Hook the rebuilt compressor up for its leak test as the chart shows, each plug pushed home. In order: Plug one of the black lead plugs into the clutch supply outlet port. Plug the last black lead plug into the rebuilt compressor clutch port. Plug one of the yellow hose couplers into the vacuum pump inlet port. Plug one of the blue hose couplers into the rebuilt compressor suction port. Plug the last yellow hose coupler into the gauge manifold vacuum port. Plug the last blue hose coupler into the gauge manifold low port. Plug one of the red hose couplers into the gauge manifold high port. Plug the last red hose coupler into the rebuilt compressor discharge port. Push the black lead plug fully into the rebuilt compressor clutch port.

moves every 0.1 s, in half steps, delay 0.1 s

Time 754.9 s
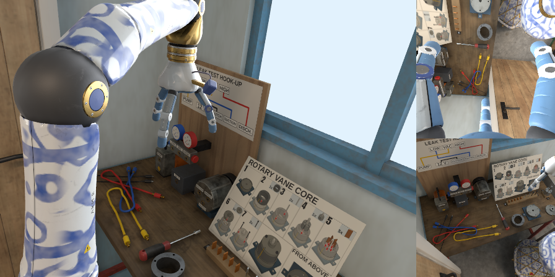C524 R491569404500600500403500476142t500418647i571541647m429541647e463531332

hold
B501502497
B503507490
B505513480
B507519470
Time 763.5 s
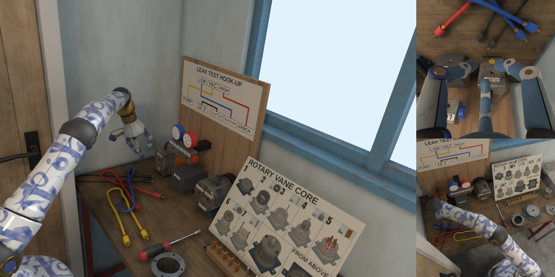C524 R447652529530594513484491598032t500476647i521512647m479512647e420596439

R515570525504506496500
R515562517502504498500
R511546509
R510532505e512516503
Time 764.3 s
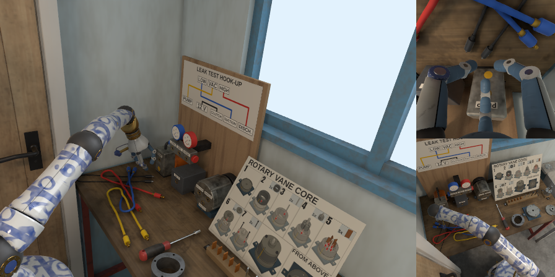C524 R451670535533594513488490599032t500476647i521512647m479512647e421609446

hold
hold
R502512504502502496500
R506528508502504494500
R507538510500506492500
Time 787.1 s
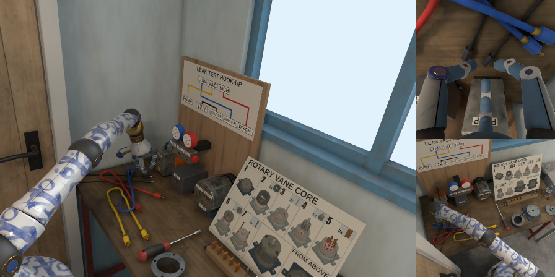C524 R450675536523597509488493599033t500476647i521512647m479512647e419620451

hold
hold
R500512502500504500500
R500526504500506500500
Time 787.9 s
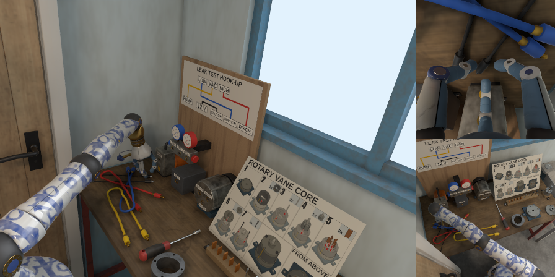C524 R450682538522597509494493600033t500476647i521512647m479512647e417633454

R500508500e502490500
hold
hold
R502504500i502500501
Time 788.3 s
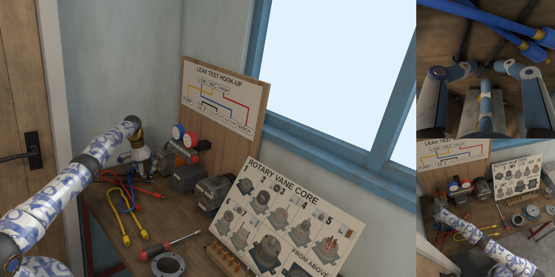C524 R450683538523597509494493600032t500476647i520512646m479512647e417633454

Rt500503500i500499501m503498500
R502506500t500505500i497498501m504497500
R502508500t500505500m505497500
R502510500t500505500i497498501m505497500
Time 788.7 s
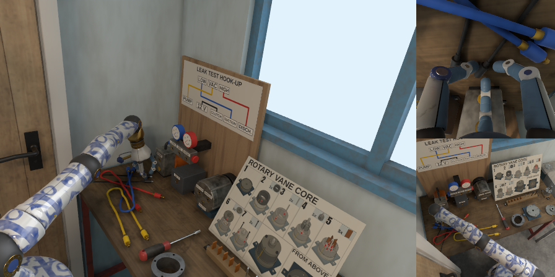C524 R450683538522597509494492600025t500479647i518511646m482510647e417633454

Rt500505500i497497501m505497500
R502510500t500505500m505497500
R502512500t500499500i497497500m500500499
Rt500502499i499498499m504497498
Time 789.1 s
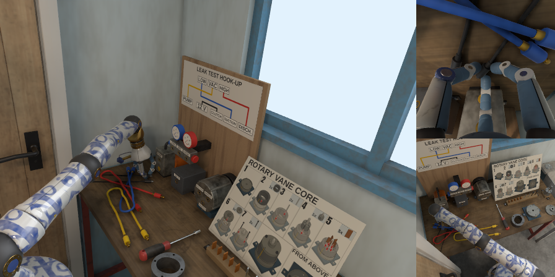C524 R450683538523597509494493600018t500483647i514510646m486509648e417632454

Rt500505497i495496497m508494495
R500512502500502496500t500509497i492494496m512492494
R498512502502500492500i491493495
R498510502504500492500t500508497m508493496
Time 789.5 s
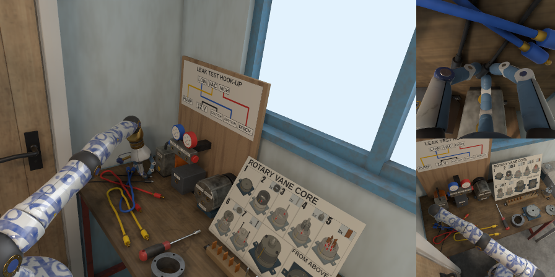C524 R450684538525597509494493600013t500484646i512509645m490508645e417630454

R500512502504500492500m505493497
Ri493492496m504493497
hold
hold
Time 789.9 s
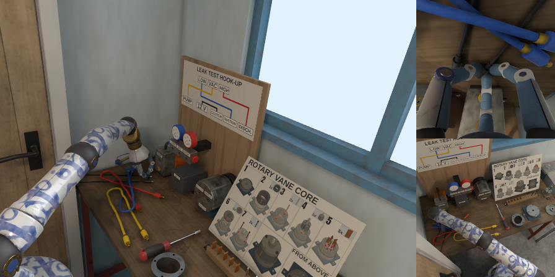C524 R450684538529595510493492599012t500484646i511509645m491508646e416622452

Rt500512495i489488492m509490493
Rt500515493i486486489m513488490
hold
Ri488487491m510488492
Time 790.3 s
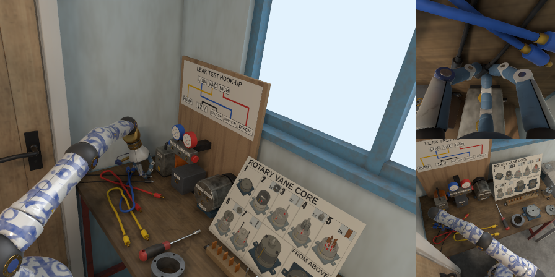C524 R450684538529595510493492599010t500484646i510508645m492507645e416622452

R500510504t500510496i494489495m503491497
R500506504t500508497i497491497m499493499
R500504504t500509496i496490496m500492498
R500500502t500510495i494490495m502492497
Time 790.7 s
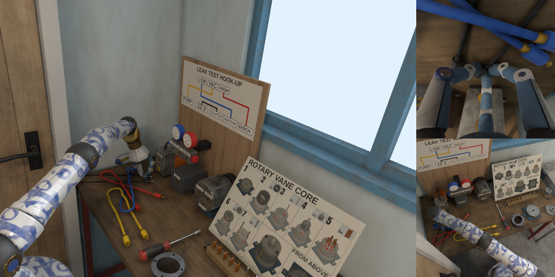C524 R450684538529595510493492599011t500484646i510508645m492507645e416622452

R502494500t500511495i494490495m502492497
R502488500t500513494
R504484498t500514494i494490495m502492497
R506484496t500515493
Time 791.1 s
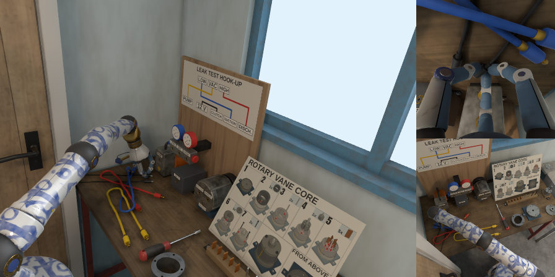C524 R450682538529595510493491599010t500483646i510507645m492506645e416621452

R506484492m502491497
R506486492
R504490494
hold
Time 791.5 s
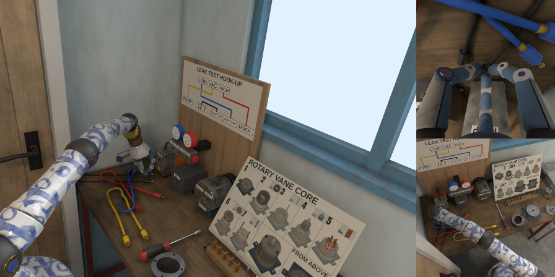C524 R451679536529595510493491599010t500483646i510507645m491506645e417617450

R500498500
Rt501516492i494490495m501491497
hold
hold
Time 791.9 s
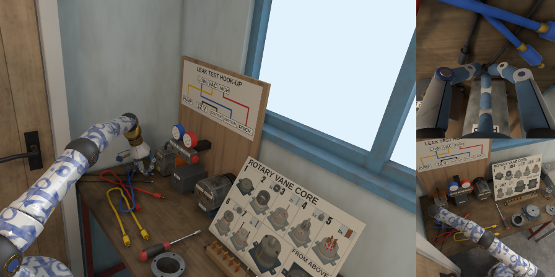C524 R452679536529595510493491599010t500483646i510507645m491506645e417617450

Rt500512495i490493494m511493493
hold
hold
hold
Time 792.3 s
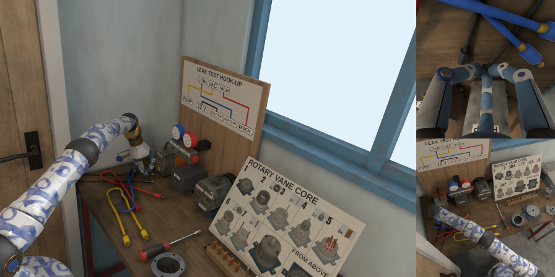C524 R452679536529595510493491599009t500483647i510508645m494507644e417617450

hold
hold
hold
hold
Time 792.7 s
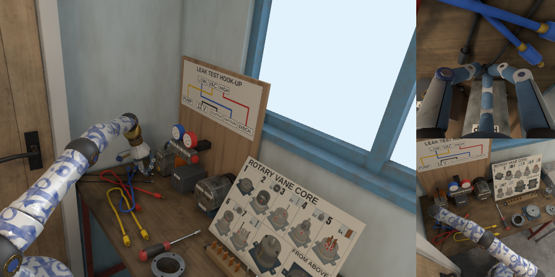C524 R452679536529595510493491599009t500483647i510508645m495507644e417617450

hold
hold
hold
R504498494m506492495
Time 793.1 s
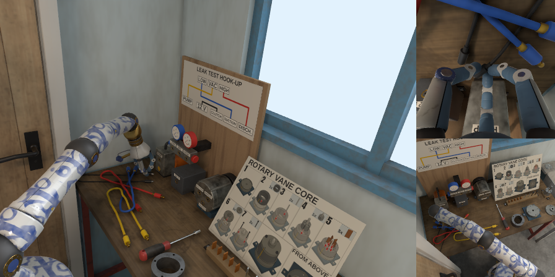C524 R452679536529595510493491599009t500483647i510508645m495507644e417617450

R507498488t500511495i492493495m505493496
R513496479500494500500i493494495
R518494471500488500500t500510495i493494496m504493496
R526492460498478500500t500511495m505493496
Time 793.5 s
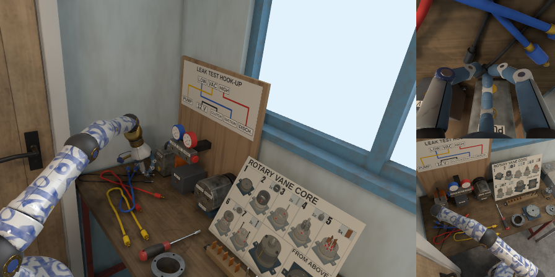C524 R454679533529595511490491599009t500483647i509508645m495507644e418612448

R529494454498468502500t500512495i492492495m506492495
R531494450498460502500t500513494i491491493m507492494
R533494450498456502500i490491493m508491494
R535494454498454502500
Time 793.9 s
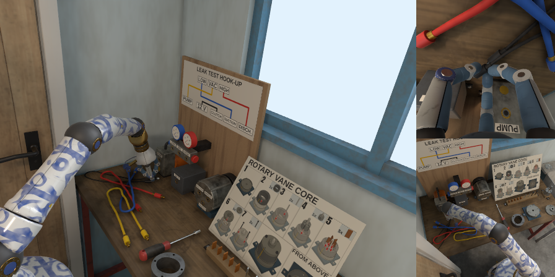C524 R460678523525595517466492594009t500484647i509508645m495507644e424598438

R538496458496456502500i491491494
R540496458496456500500
R542494458498458500500
R542494460498464500500t500509496i496493497m504494497
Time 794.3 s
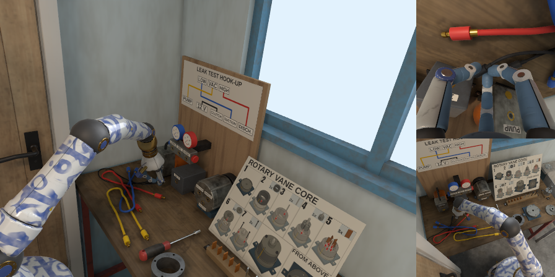C524 R468677514518596522437494577008t500484647i509508645m495507644e432592428

R538494466498474500500t500510495i495492496m505493496
R533496474498484500500t500509496i496493497m504494497
R523496481
R511498489
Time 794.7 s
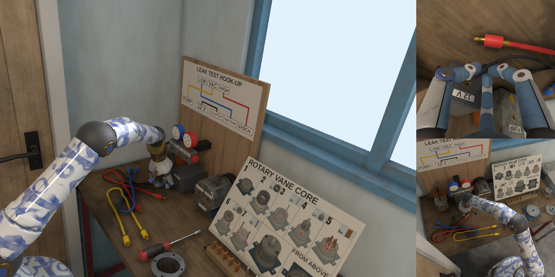C524 R475676507514596524425495566009t500483647i509508645m494507644e439589421

hold
R502500500
hold
hold
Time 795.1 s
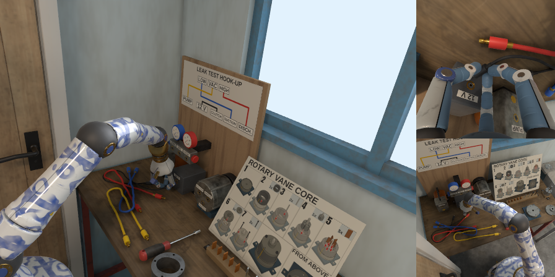C524 R476676507514596523425495566009t500483647i509508645m494507644e440589420

hold
R502498504500498500500
R504498508500494500500
R505498510498494502500
R505498510498494502500i497492496m504495496
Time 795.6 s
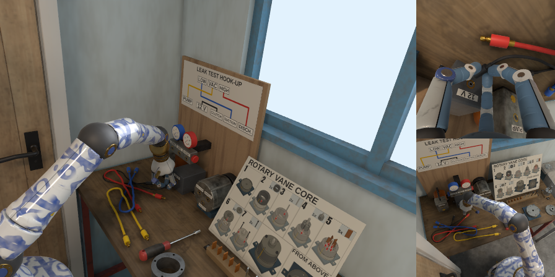C524 R477676508513596524423495564009t500483647i509508645m494507644e440590421

R507498510500494500500
R507498510500496500500
R507498510500496500500
R507498510500494500500
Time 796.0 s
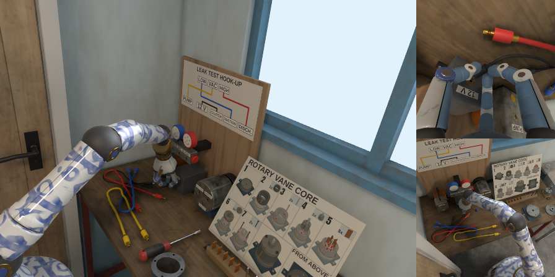C524 R478676510511597523421495561009t500483647i509508644m494507644e442593422

R507498510500494500500
R507498510
R506498508500498500500
R508498508
